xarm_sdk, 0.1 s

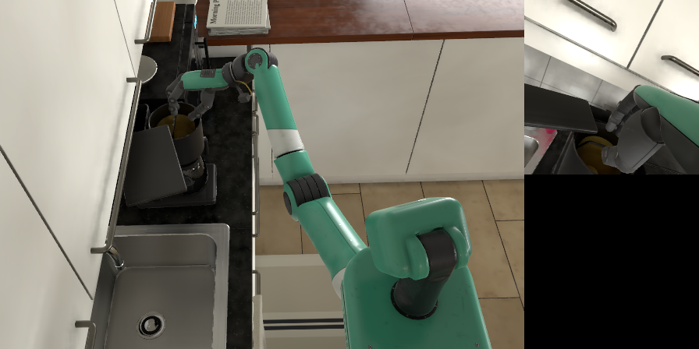R 760 444 1274, -7 45 -89, 17 88 44, 29, tips 21 33 153, 30 82 155, 6 83 155. Camera -334 210 2366, 62 1 -78, -1 -100 -3
arm.set_servo_cartesian([759.5, 444.4, 1274.4, 153.8, -7.8, 172.9])
arm.set_gripper_position(204)
arm.move_thumb(20.9, 33.5, 152.9)
arm.move_index(30.2, 82.1, 155.1)
arm.move_middle(6.1, 82.7, 154.8)

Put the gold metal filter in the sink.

arm.set_servo_cartesian([775.5, 456.3, 1269.3, 154.6, -7.8, 173.3])
arm.set_gripper_position(202)
arm.move_thumb(20.9, 33.3, 152.9)
arm.move_index(29.5, 82.5, 154.4)
